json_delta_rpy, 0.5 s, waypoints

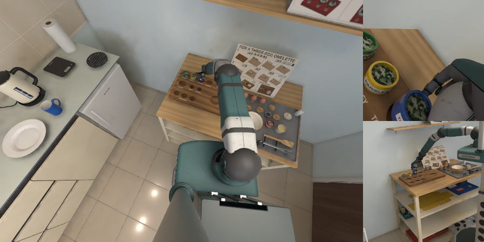R 783 80 930, 2 2 -100, 100 6 2, 30, tips 16 14 124, 16 73 125, 6 45 63. Base. Camera -2 179 1814, 39 4 -92, 10 -100 0

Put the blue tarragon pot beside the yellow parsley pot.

{"arm": {"position": {"x": -0.9, "y": -0.1, "z": -4.5}, "rotation": {"roll": -0.2, "pitch": 1.6, "yaw": 0.0}, "grip": 0.15, "thumb": {"thumb_x": 0.4, "thumb_y": 15.4, "thumb_z": -1.8}, "index": {"index_x": 0.7, "index_y": -12.0, "index_z": -1.8}, "middle": {"middle_x": 0.0, "middle_y": 0.1, "middle_z": 0.0}}}
